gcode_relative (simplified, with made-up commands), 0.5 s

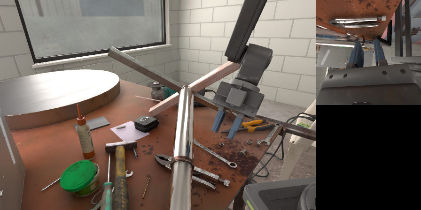R 259 47 899, -30 47 -83, -65 -74 -18, 26. Camera -97 231 1133, 91 -8 -40, -11 -99 -4

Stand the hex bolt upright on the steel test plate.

G91 G1 X8.3 Y-74.9 Z-42.0 A6.2 B12.0 C-12.6 S26.5
